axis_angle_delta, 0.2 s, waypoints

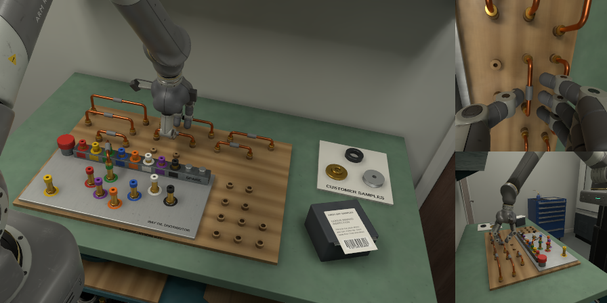R 712 -14 72, 23 1 -97, 97 6 23, 20, tips 0 -23 176, 30 21 178, 0 21 178, -30 21 178. Base. Camera -120 -318 758, 75 13 -65, 26 -96 9

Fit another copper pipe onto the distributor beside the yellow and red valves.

position: 0.0 0.0 -1.4; rotation: 0.72 0.54 -0.44 0.2; gripper: 1.1; thumb: 0.0 0.5 0.0; index: 0.0 -0.4 0.0; middle: 0.0 -0.5 0.0; ring: 0.0 -0.6 0.0
base: 0.1 0.0 0.0
